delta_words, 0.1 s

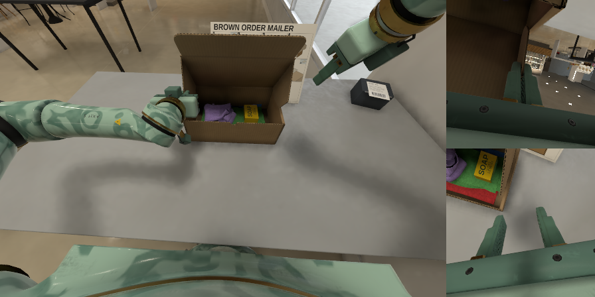R 237 181 323, 1 88 48, 88 -24 42, 44. L -118 292 399, 4 34 94, -100 3 3, 3. Base. Head 3 56. Camera 476, 0 83 56, 100 0 0

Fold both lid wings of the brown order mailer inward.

R left 1 up 14 away 1 tipnear 3 ccw 8 tipright 4 open 3 L down 7 near 3 tipaway 1 open 2 B500500500
